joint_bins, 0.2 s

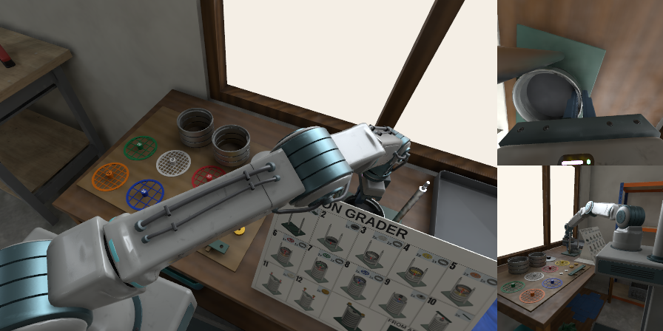R joints 45 78 19 48 -23 57 -130, 606 -416 34, 0 0 -100, 98 22 0, 8. Torso joints 588. Base. Camera 59 -264 753, 59 21 -78, 35 -94 2

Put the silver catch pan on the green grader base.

128 127 128 129 128 127 128 60 128 128 128 128
